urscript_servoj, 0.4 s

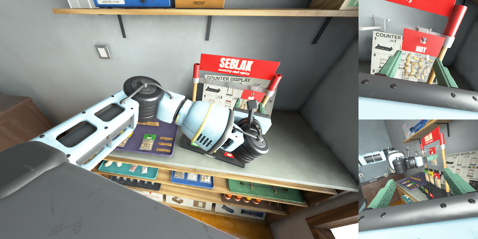R joints -4 46 29 108 146 -69 106, 362 -366 294, 40 90 18, 91 -40 -1, 101. L joints 102 0 -107 93 0 -91 -73, 576 -75 304, 100 -3 1, -3 -100 -1, 67. Torso joints 504. Base. Head 21 42. Camera 110 30 586, 69 26 -67, 35 -94 0
servoj([-0.0755, 0.8098, 0.5013, 1.8936, 2.5448, -1.2042, 1.8450]) # right
rq_move(21) # right
servoj([1.7803, 0.0048, -1.8714, 1.6192, 0.0007, -1.5850, -1.2827]) # left
rq_move(100) # left
set_torso([0.504])
set_base([0.000, 0.000, 0.0000])
set_head([0.3618, 0.7338])

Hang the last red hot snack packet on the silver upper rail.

servoj([1.7742, 0.0016, -1.8730, 1.5846, -0.0034, -1.5542, -1.2815]) # left
rq_move(123) # left
